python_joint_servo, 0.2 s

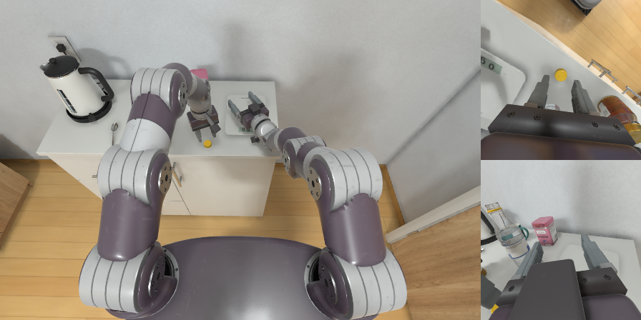R joints -11 61 62 20 -25 -52 15, 692 12 124, 86 51 -5, 51 -86 0, 78. L joints -6 60 8 70 0 41 30, 567 138 68, 1 0 -100, -41 91 0, 45. Torso joints 763. Camera 13 2 804, 52 1 -85, 2 -100 0
right.servo_j([-0.195, 1.062, 1.076, 0.346, -0.437, -0.913, 0.260])
right.gripper.move(0.078)
left.servo_j([-0.103, 1.056, 0.137, 1.218, -0.005, 0.722, 0.529])
left.gripper.move(0.045)
torso.move(0.763)

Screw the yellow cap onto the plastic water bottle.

left.servo_j([-0.100, 1.099, 0.139, 1.188, -0.005, 0.709, 0.526])
left.gripper.move(0.043)
